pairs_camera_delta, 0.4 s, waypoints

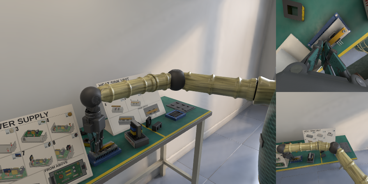R -182 238 832, 2 94 33, 93 10 -34, 8. Base. Camera 566, -2 -94 -33

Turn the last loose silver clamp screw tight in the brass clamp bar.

position x=+8 y=+4 z=-7 rotation rx=+1.0 ry=+39.1 rz=+14.0 grip=-8 | base forward=+0 left=+0 turn_left=+0.0
